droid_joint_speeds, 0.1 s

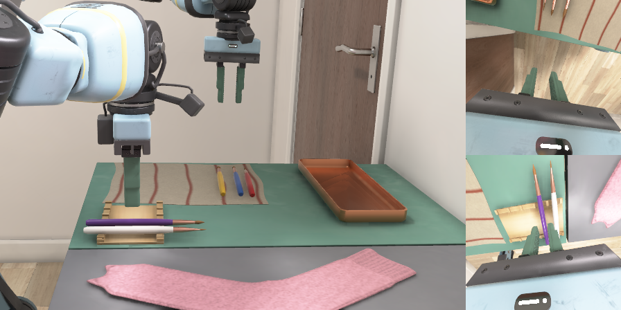R joints 71 58 -73 132 63 -90 66, 335 -237 56, 1 0 -100, 8 -100 0, 19. L joints 103 38 -89 96 84 -87 -33, 511 189 128, 0 0 -100, -100 1 0, 26. Torso joints 456. Base. Camera 385 -1066 339, 11 96 -26, 99 -10 4

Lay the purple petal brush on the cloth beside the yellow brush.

[-0.01, -0.01, -0.01, 0.02, -0.05, -0.03, 0.12, 0.83, 0.00, 0.00, 0.00, 0.01, 0.00, 0.00, 0.01, 0.76, 0.000, 0.000, 0.000, 0.00]
